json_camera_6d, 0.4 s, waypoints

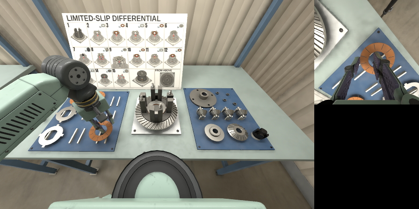R -214 81 438, -1 64 77, -71 54 -46, 35. Base. Head 0 50. Camera 459, 0 -64 -77
{"arm": {"position": [-0.214, 0.081, 0.438], "rotation": [0.706, 0.546, -0.451, -0.708, 0.538, -0.458], "gripper": 0.035}, "base": [0.000, 0.000, 0.000], "head": [0.001, 0.873]}

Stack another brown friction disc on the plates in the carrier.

{"arm": {"position": [-0.134, -0.022, 0.379], "rotation": [0.705, 0.545, -0.454, -0.709, 0.537, -0.457], "gripper": 0.030}, "base": [0.000, 0.000, 0.000], "head": [0.001, 0.873]}
